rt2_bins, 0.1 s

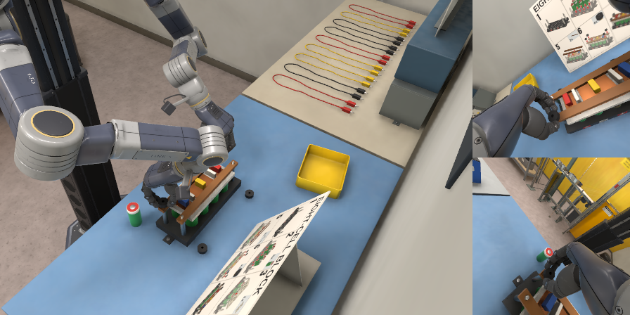R 403 -123 116, 0 0 -100, -93 -36 0, 17, tips 14 30 124, 24 61 126, 7 64 125, -10 43 56, -22 42 51. L 404 98 116, 1 -2 -100, -99 -11 -1, 17, tips 13 -30 125, 24 -62 125, 6 -63 125, -10 -43 55, -22 -42 51. Base. Camera 829 -519 889, -34 59 -73, 83 55 5

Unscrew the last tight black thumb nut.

0 128 128 128 128 128 128 249 128 128 128 128 128 128 128 128 128 128 128 128 128 128 128 128 128 128 128 128 128 250 128 128 128 128 128 128 128 128 128 128 128 128 128 128 128 128 128 128
